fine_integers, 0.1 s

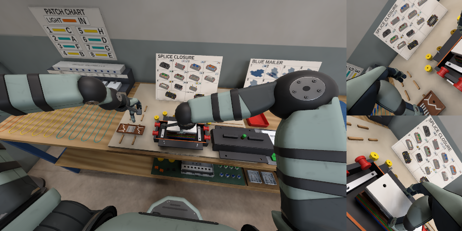R 481 0 98, -1 -1 -100, 100 -1 -1, 53, tips 13 6 104, 19 72 105, 5 72 105, -8 36 47. L 483 223 171, 1 0 -100, -100 0 -1, 69, tips 13 1 104, 20 -80 105, 6 -80 105, -9 -34 55. Base. Head 6 49. Camera 132 10 583, 65 7 -75, 10 -99 0
48092,45,9806,22272,22130,-152,5308,1258,605,10442,1936,7160,10495,513,7186,10511,-824,3585,4682,48255,22279,17068,-22126,22213,-66,6882,1266,137,10434,1994,-7992,10528,557,-8018,10526,-876,-3398,5543,0,0,0,1031,8514

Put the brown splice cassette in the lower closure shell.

48113,31,9240,22268,22129,-142,3831,1332,2205,10342,1875,6366,10447,454,6489,10410,-822,3588,4675,48253,22267,17074,-22123,22210,-63,6956,1231,176,10430,1972,-7959,10522,562,-8037,10526,-878,-3398,5553,-13,-17,-2,1033,8514
